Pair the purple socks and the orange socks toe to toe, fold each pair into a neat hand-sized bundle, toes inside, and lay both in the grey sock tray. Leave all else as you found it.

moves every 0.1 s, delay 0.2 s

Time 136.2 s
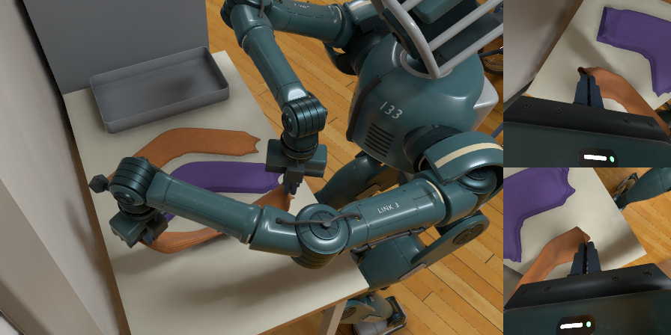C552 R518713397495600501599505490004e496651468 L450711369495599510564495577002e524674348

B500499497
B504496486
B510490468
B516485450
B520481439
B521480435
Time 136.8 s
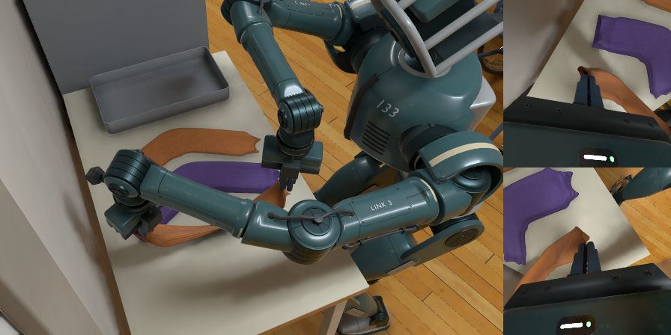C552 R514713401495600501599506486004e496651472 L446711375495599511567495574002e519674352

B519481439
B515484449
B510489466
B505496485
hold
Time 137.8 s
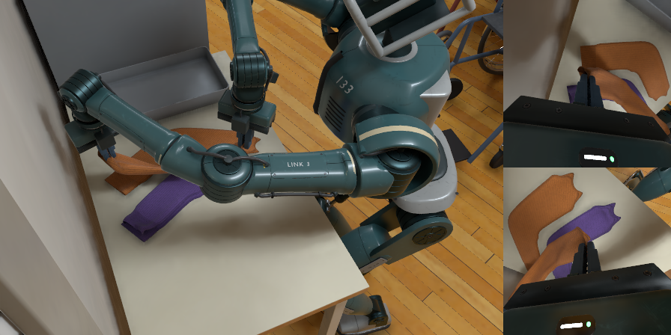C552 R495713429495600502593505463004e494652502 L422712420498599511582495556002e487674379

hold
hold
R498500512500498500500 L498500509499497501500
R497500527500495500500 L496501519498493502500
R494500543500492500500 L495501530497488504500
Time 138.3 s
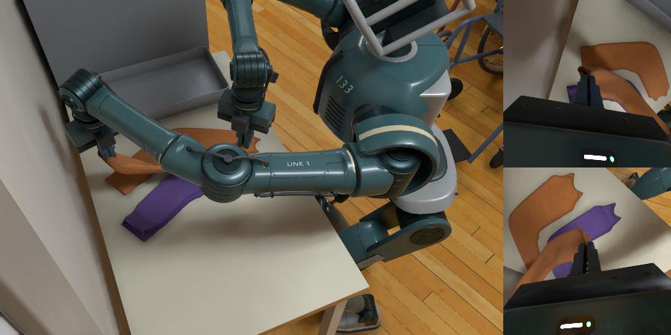C552 R495713429495600502593505463004e494651502 L422712420498599511583495556002e487674380

R493501553500489500500 L494503535497485504500
R492501559500488500500 L494511533497485504500
R492503561500488500500 L496521526497487502500
R494512552501489500500 L499531510498491499500
R498524537501490500500 L502535497500496496500
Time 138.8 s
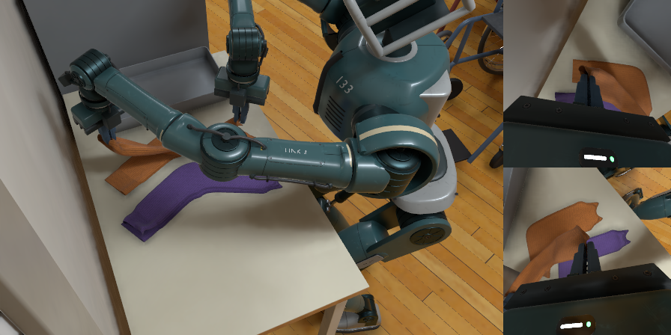C552 R492713451495600501597505477004e495654525 L419714434491599506569502572002e486673392

R502535513e500516513 L504533488501499495500
R505539495e492514494 L505527487501501495500
R507535485e487514484 L506521487500501496500
R507527484500500500500e488512483 L506518486500500496500
R507521484e490508482 L507515486500500497500
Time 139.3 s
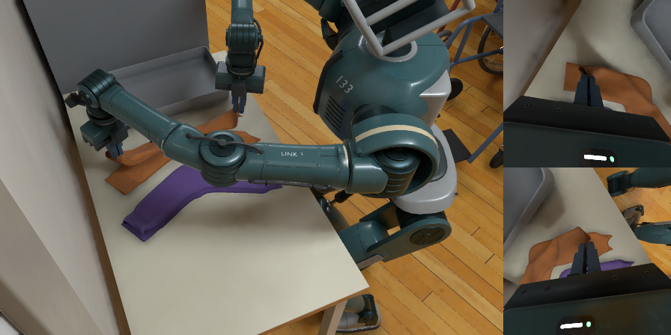C552 R491726465495600501599505490004e497663540 L420729434497600504564499577002e486681392

R507519483e491507482 L507515486500500497500
R506516485e492507483 L506512488500500497500
R505512488e494505487 L505509491
R502506494
R501502497 L501502498
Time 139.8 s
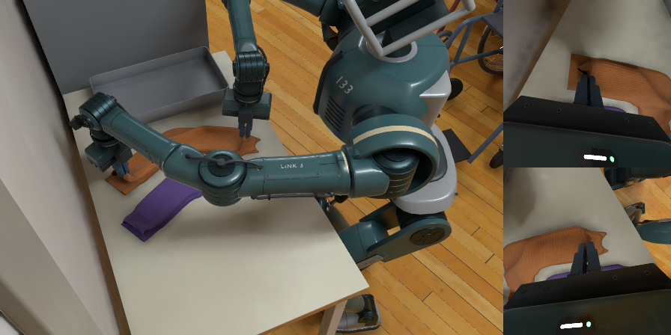C552 R495738457495600501599505490004e492668530 L423738427502600504564495577002e486686385

hold
hold
hold
R498491505 L498491504501500501500
R497480509 L496481509502500503500
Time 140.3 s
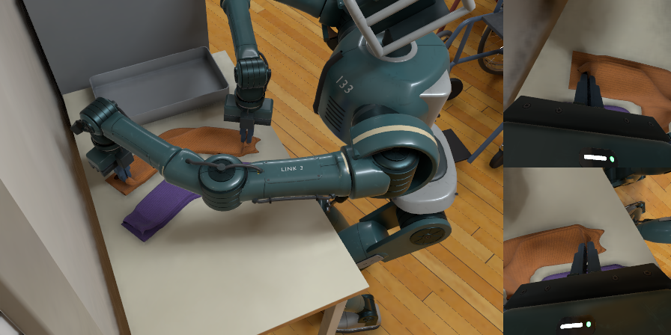C552 R495739455495600501599505490004e491668528 L424739426503600504564495577002e486686384

R495470513 L494470514503499504500
R494465515 L493465517504499505500
R492462518 L492461518505500506500
R492461519 L492460518505500506500
R492461519 L492461518505500506500
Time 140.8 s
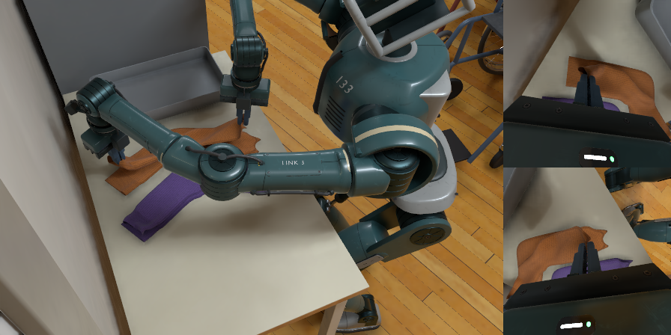C552 R494728460495600500599505490004e495664534 L422728431498600508563495577002e486681386

R492463518 L493463518505500506500
R493470514e512488512 L494470514504500505500
R495478510e509490508 L496478511503499504500
R498489506 L497488505
R499496502 L499495502
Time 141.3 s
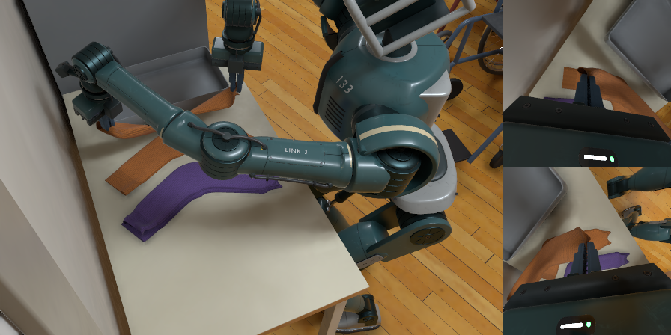C552 R490708470495600500599505490004e502657544 L418708440487598517564495577002e486672391

hold
L500501500
hold
hold
hold
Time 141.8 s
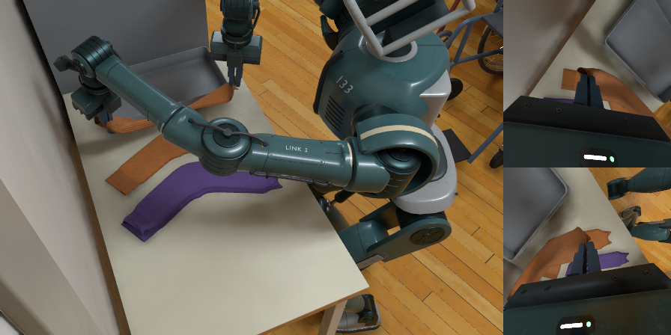C552 R489706471495600500599505490004e503656545 L418706441486597518564495577002e487671392

hold
hold
hold
hold
hold
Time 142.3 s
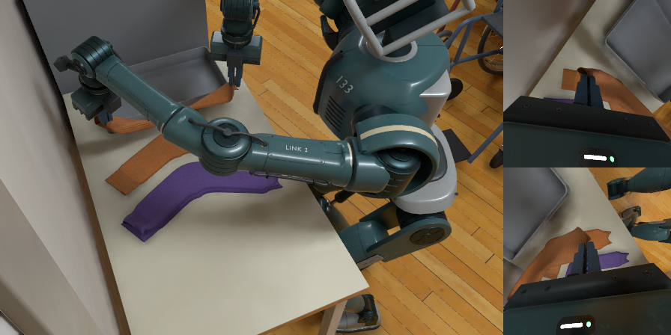C552 R489706471495600500599505490004e503656545 L418706441486597518564495577002e487671392

R500512501 L500512500495500499500
R500525500 L500524500490500498500
R501534497 L501535497489500497500
R503537492 L503537492492500496500
R506538487 L506538486496500495500
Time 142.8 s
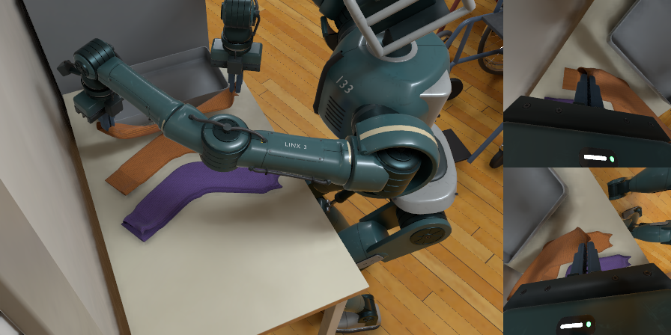C552 R489713471495600500599505490004e502658545 L418712441488599509564501577002e487672395

R507536484 L507535483498500494500
R508530482e488509482 L507530482500500494500
R508525482 L507525483500500495500
R508521483 L507522483500500496500
R507519483 L508520483500500496500
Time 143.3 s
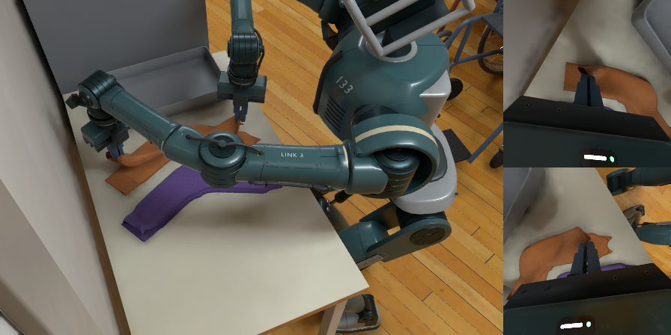C552 R492731463495600501599505490004e496665538 L420730433497600504564499577002e486681392

R506515485 L507516485500500496500
R505512487 L505512488500500497500
R503506493 L503506493
hold
R500500500
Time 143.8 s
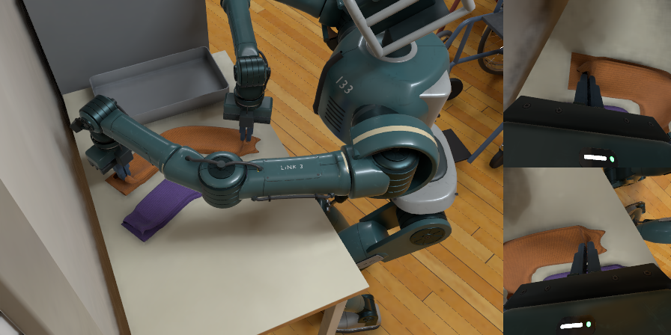C552 R495739456495600501599505490004e491669529 L424739426503600504564495577002e486686385

hold
hold
R503500500500500499540 L498500498500500500540
R506500500500500499540 L496500496500500500540
R508499499500500500540 L495499495500500500540
R507496499500500500532 L496496495
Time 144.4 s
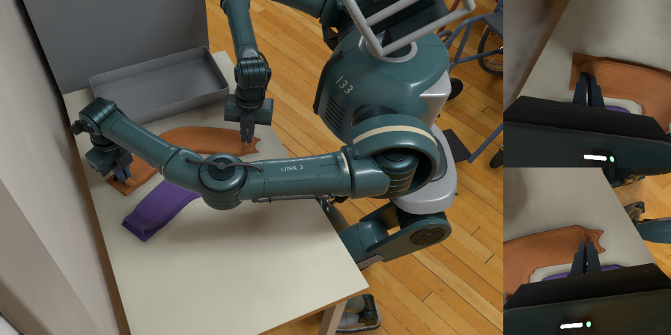C552 R496739455495600501599505490008e491669528 L423739425503600504564495577010e486686384

R504485501 L498487497
R501475507500499500500 L503478500
R498472524500498500500 L517476507500506502500
R497475542500497500500 L534480513499513503500
R496481557500497499500e532497561 L548489518498518504500
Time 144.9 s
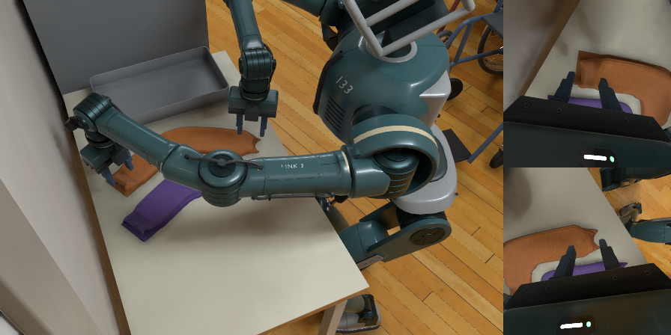C552 R498732457495600500599505491044e492666529 L423732424503600504564495576045e486684384

R496486566500496499500e542504565 L556496522498521504500
R495489570500496499500e551509564 L559502523498522504500
R495490570501496499500e556513559 L560503523498522504500
R495490570501496498500e559516550 L560502523498522504500
R495490570501496498500e560517541 L560501524499522504500
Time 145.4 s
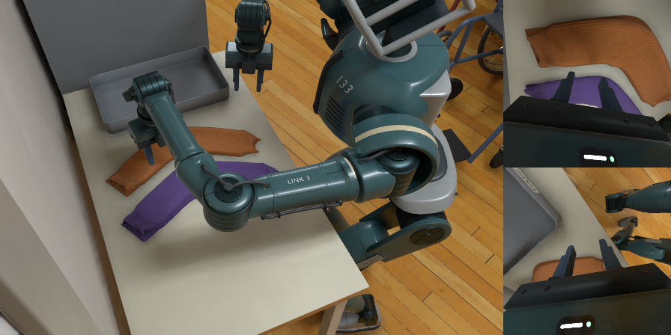C552 R496724489497600499600503497045e511666559 L449729434495600500586504550045e489682370

R495490569501496499500 L560502524498522504500
R495490565501496499500 L560502524498522504500
R496492555501497499500 L558502523498521504500
R497494542501497499500 L554501521499520503500
R498497524 L544501517499517503500
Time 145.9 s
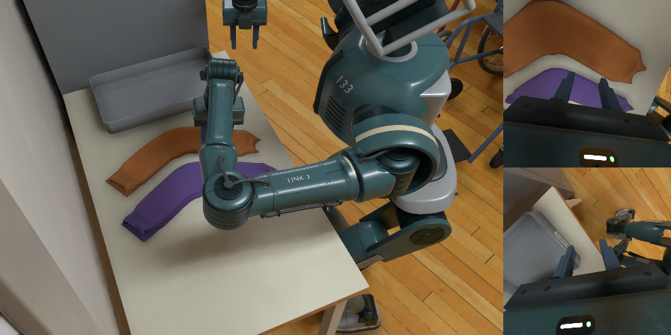C552 R495718523499600499600501505045e541675579 L480730446487599500598513513045e488681370

L533501513499513502500
L518501508499507501500
L507501503
hold
L500500500
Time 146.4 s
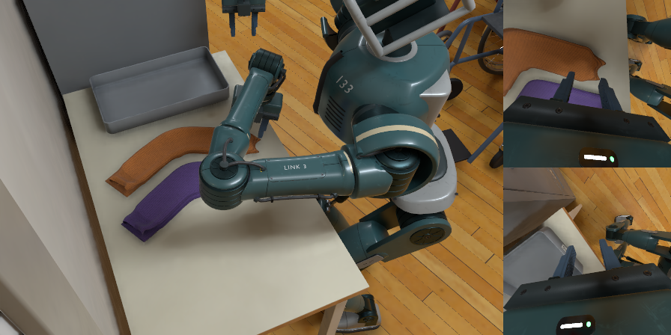C552 R494717531500600499600500507045e548678582 L497730453482598502598518490045e487680380

L500501500
L500510502
L501521503
L502524504
L502522503
L501517502
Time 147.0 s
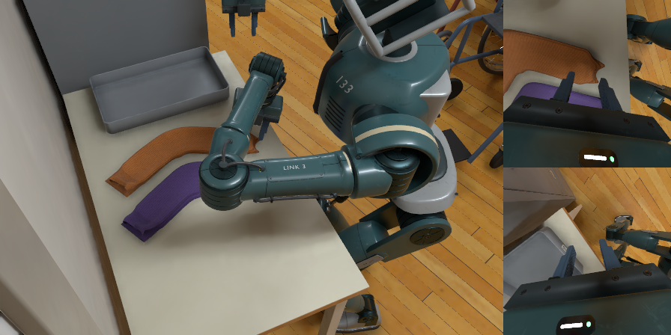C552 R494717531500600500600500507045e548678582 L497735454482598502598518491045e486682381

L500513500
L500507500
hold
hold
L495503500500500500460
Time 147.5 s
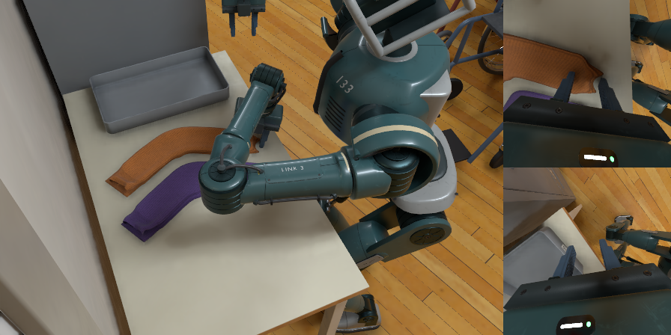C552 R494717531500600500600500507045e548678582 L498742455483598502598517491045e486686382

L491502501500500500460
L487502501500500501460
L489502501
L493502500
L497502500
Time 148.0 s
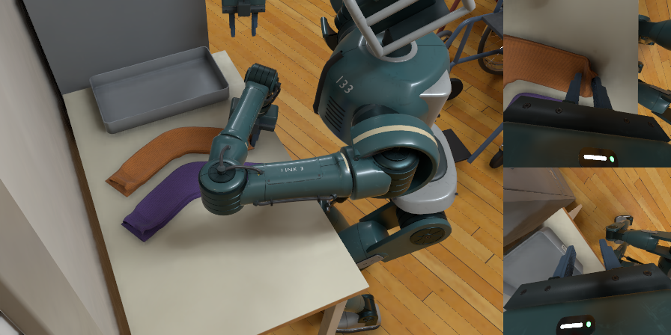C552 R494717531500600500600500507045e548678582 L495742455483599501598517490018e486686381

hold
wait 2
L500500500500500499500
L498490500501498496500
L493477500501495493500
L485464501501492491500
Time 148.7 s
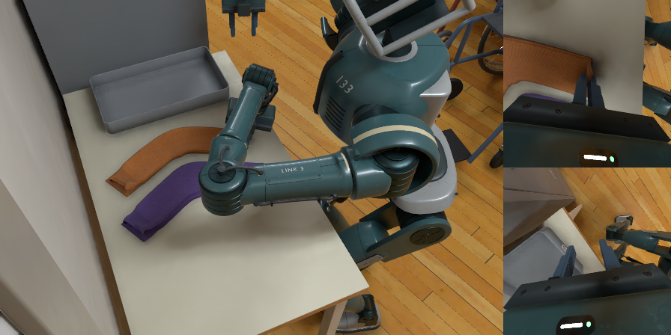C552 R494717531500600500600500507045e548678582 L493742455482598502598518490005e486686381

L478459502501491489500
L469461502502490488500
L462468501502490487500
L457480498502490486500
L454490496502489486500
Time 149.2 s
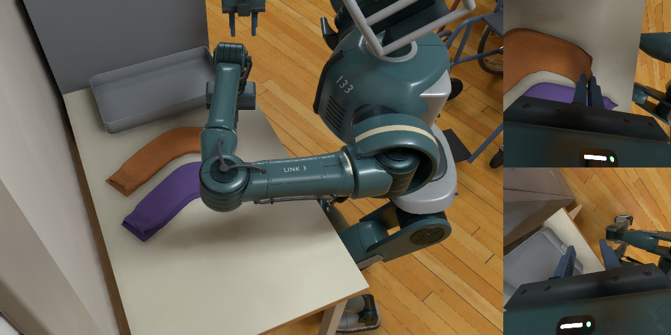C552 R494717531500600500600500507045e548678582 L484725456499600503600501504005e487680380

L453502493502488486500
L455510491501489486500
L462518491501491489500
L470522492501492492500
L477526493501493493500
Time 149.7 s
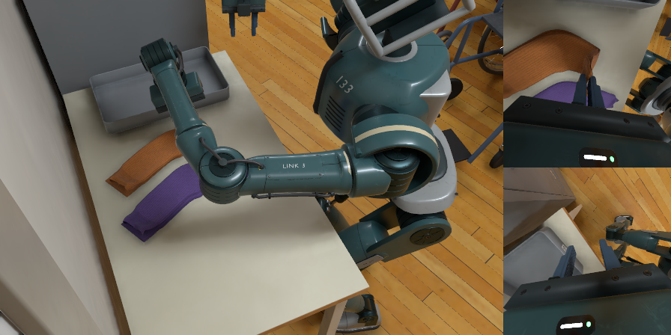C552 R494717531500600500600500507045e548678582 L461721453524597509594475522005e486682385

L480528493501494493500
L483527494500495494500
L486522495500496496500
L492513498500498498500
hold
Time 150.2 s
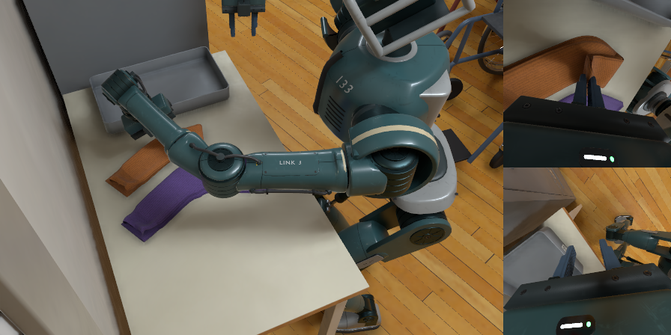C552 R494717531500600500600500507045e548678582 L450733450535592514587462531005e486688393

hold
hold
hold
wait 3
L500499500500500500540
L499498500
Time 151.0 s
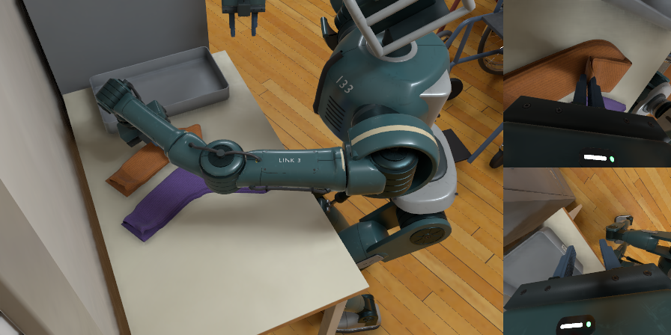C552 R494717531500600500600500507045e548678582 L447737449537592515585460533005e486690395

L499497499
L498494499
L494488497
L489482494500499500500
L482482486498493503500
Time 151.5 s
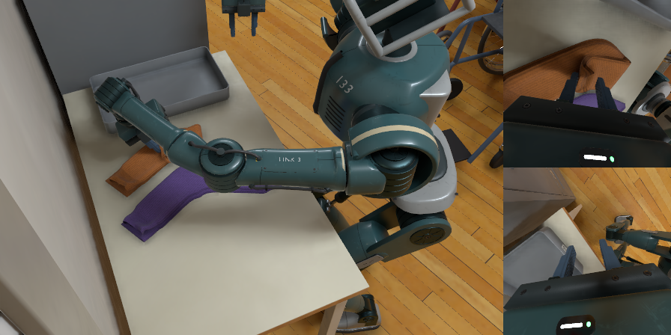C552 R494717531500600500600500507045e548678582 L446735448538592515585460533038e486689395

L476486479496487506500
L471494470494482508500
L469500466493479509500
L468504464492478510500
L471503467493480510500
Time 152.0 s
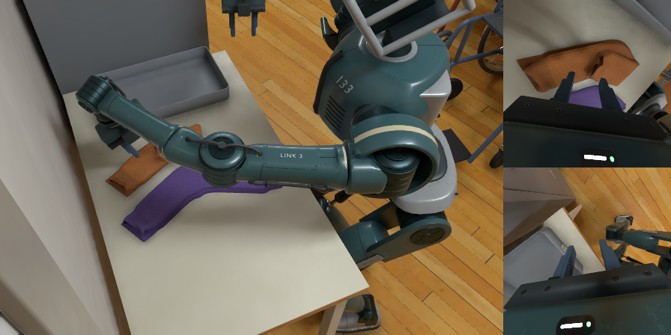C552 R494717531500600500600500507045e548678582 L435729438527595515580469552045e486683394

L476502473495484508500
L483502480496488506500
L491501489
L497500497499498501500
hold
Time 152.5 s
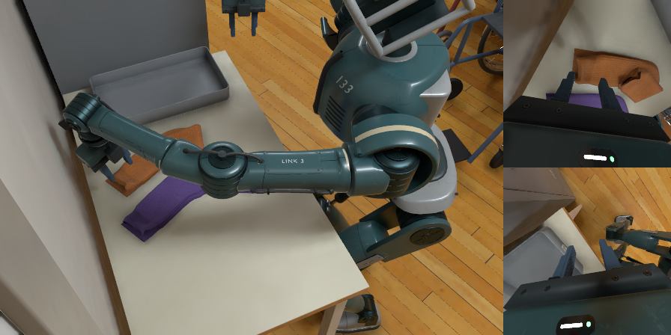C552 R494717531500600500600500507045e548678582 L422730424509599511563486576045e486682387

hold
L499512499501500501500
L497522498502500502500
L497526497502500503500
L497522498502500503500
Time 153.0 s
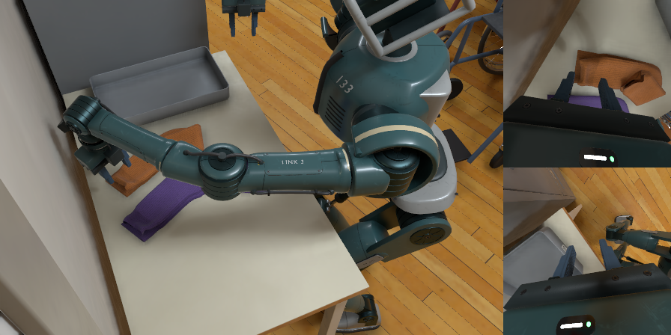C552 R494717531500600499600500507045e548678582 L422731424508599511563486576045e486682386

L499517499
L500513499
L500506500
L500504500
hold
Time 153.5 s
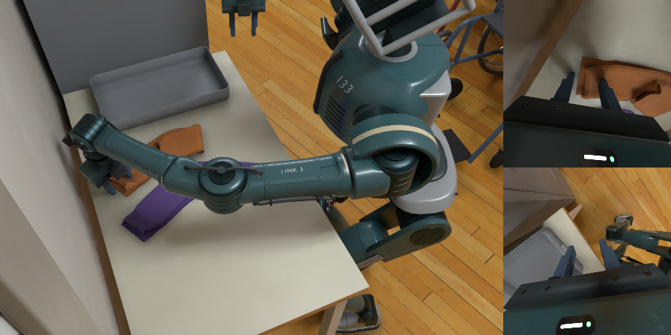C552 R494717531500600500600500507045e548678582 L421741423505599514563486576044e486688383

hold
L503503503501500499460
L506503507501500499460
L508504510501500499460
L508504510
L505504507
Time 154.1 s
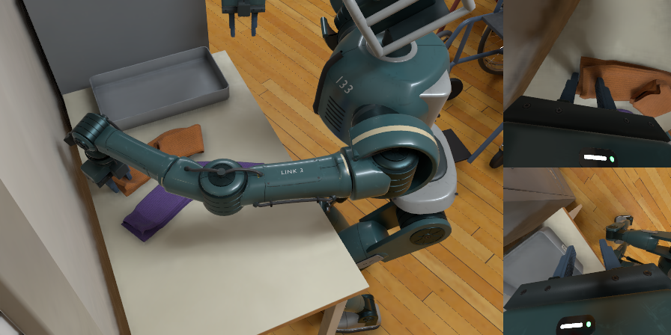C552 R494717531500600500600500507045e548678582 L422742424504599514563487576028e486688382

hold
hold
hold
hold
L501503500499500500500
L502493502497502502500
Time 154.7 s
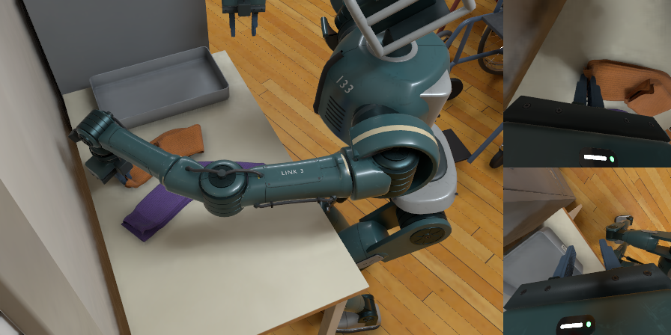C552 R494717531500600500600500507045e548678582 L423742426505599514563486576004e486688381

L504480504496504504500
L507466508494505507500
L510458511492506509500
L515459517491507510500
L520464522490508511500
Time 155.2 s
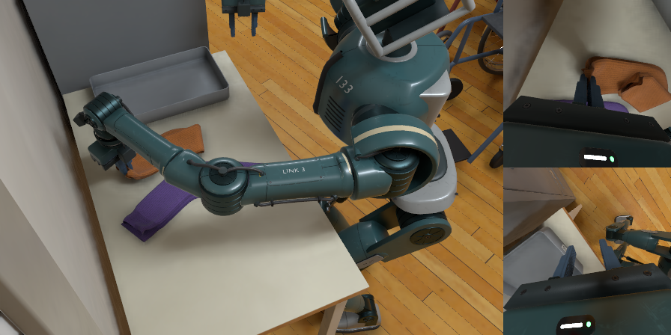C552 R494717531500600500600500507045e548678582 L426732428498600507568496573004e486684379

L525472526490508511500
L529479527489509511500
L533490527489509512500
L536499525489509512500
L535508522490508512500
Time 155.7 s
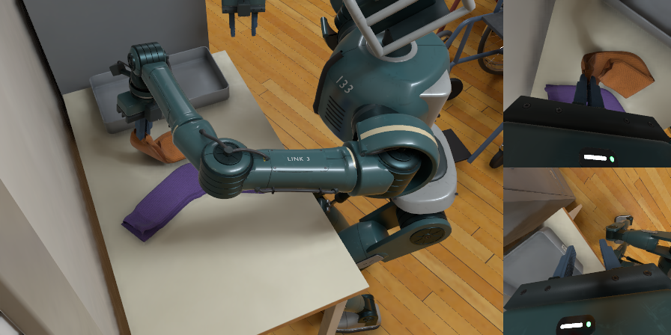C552 R494717531500600500600500507045e548678582 L438717441478597491576523561004e487672381

L531514519491508510500
L526519515492507508500
L522522512494505506500
L519525509495504506500
L516526507495504505500
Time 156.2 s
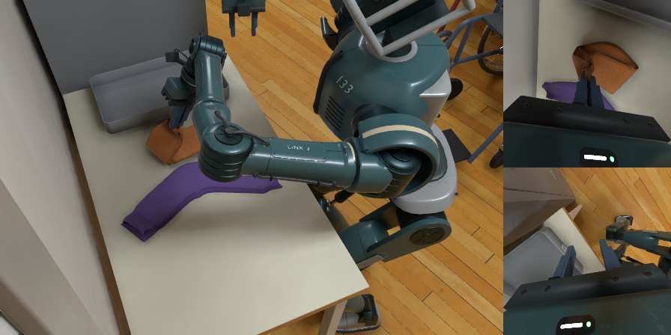C552 R494717531500600500600500507045e548678582 L454723451458588480577547544004e487669387

L514525507495504504500
L512520506496503504500
L507511503
L503504501
hold
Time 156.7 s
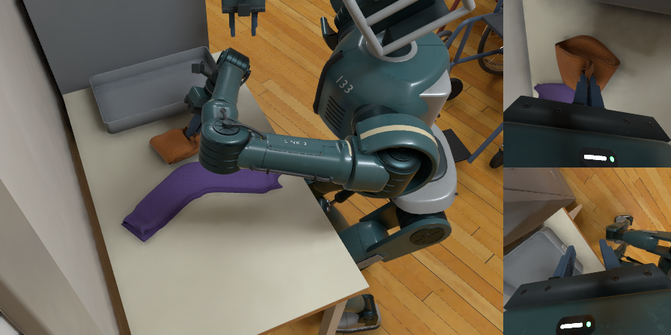C552 R494717531500600500600500507045e548678582 L461735455449583476575556535004e486673394

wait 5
L500499500500500500540
L501498500500500500540
L502497501500500500540
L503495502500500500540
L508489503500500500540
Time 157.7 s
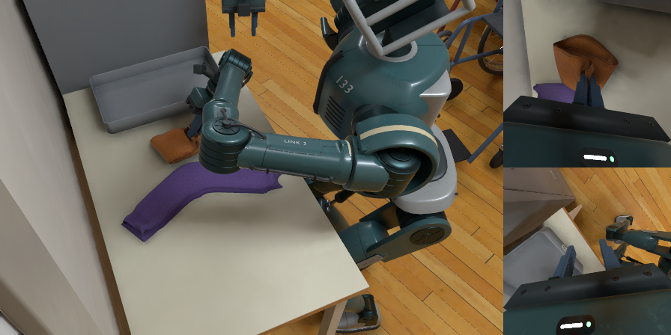C552 R494717531500600500600500507045e548678582 L462735455449583476575556536004e486673395

L515483502500501500533
L527483494499505496500
L538487483498509491500
L546495472498513487500
L550500466498515485500
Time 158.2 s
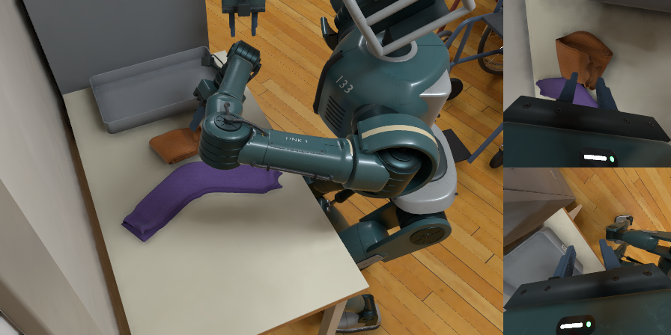C552 R494717532500600499600500507045e548678582 L468729455450584477577555533039e487670394

L552503463498515484500
L552504463498515484500
L549504465497515484500
L544503468497514486500
L535503475498510489500
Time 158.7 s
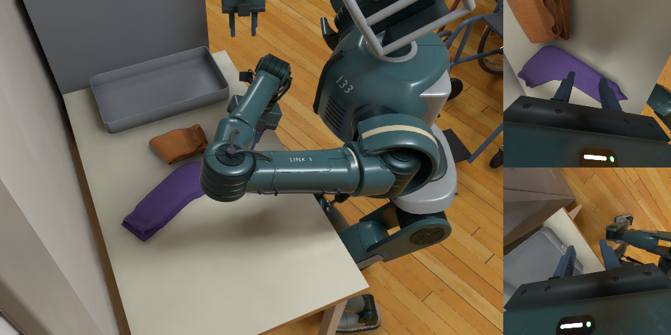C552 R494717531500600499600500507045e548678582 L494728438467593485593534510045e489670375

L526502482499507492500
L515501490499504495500
hold
hold
hold
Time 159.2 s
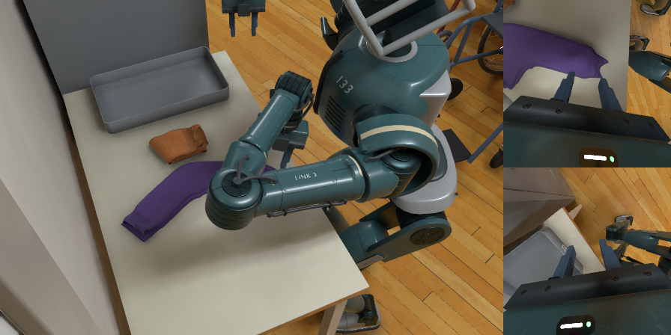C552 R494717531500600499600500507045e548678582 L510729427481597486598518493045e491672365

L503512500498500499500
L505522499497499500500
L505525499497499500500
L504521500497499500500
L503517500e497506508
